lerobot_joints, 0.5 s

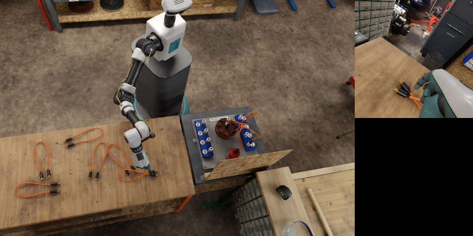R joints 36 53 80 49 -76 17, 547 -568 921, 7 18 -98, 93 -37 0, 47, tips 15 4 123, 15 90 124, 6 43 74, -10 40 66, -21 39 60. Torso joints 275. Base. Camera 903 -834 2387, -29 36 -89, 64 76 10
{"j1.pos": 36.0, "j2.pos": 52.9, "j3.pos": 79.9, "j4.pos": 49.3, "j5.pos": -76.0, "j6.pos": 16.8, "grip.pos": 49, "thumb_x.pos": 15.3, "thumb_y.pos": 4.3, "thumb_z.pos": 123.3, "index_x.pos": 14.8, "index_y.pos": 89.5, "index_z.pos": 124.1, "middle_x.pos": 6.0, "middle_y.pos": 43.4, "middle_z.pos": 73.8, "ring_x.pos": -9.6, "ring_y.pos": 39.7, "ring_z.pos": 66.1, "little_x.pos": -21.3, "little_y.pos": 39.2, "little_z.pos": 59.6, "t1.pos": 275.4, "forward.pos": 0.0, "left.pos": 0.0, "turn_left.pos": 0.0}

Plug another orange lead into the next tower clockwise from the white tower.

{"j1.pos": 34.7, "j2.pos": 48.2, "j3.pos": 81.6, "j4.pos": 44.7, "j5.pos": -75.4, "j6.pos": 18.2, "grip.pos": 49, "thumb_x.pos": 14.7, "thumb_y.pos": 4.5, "thumb_z.pos": 123.4, "index_x.pos": 14.9, "index_y.pos": 89.7, "index_z.pos": 124.1, "middle_x.pos": 5.7, "middle_y.pos": 43.4, "middle_z.pos": 73.9, "ring_x.pos": -9.7, "ring_y.pos": 39.7, "ring_z.pos": 66.2, "little_x.pos": -20.8, "little_y.pos": 39.2, "little_z.pos": 59.1, "t1.pos": 275.4, "forward.pos": 0.2, "left.pos": 0.1, "turn_left.pos": 0.0}
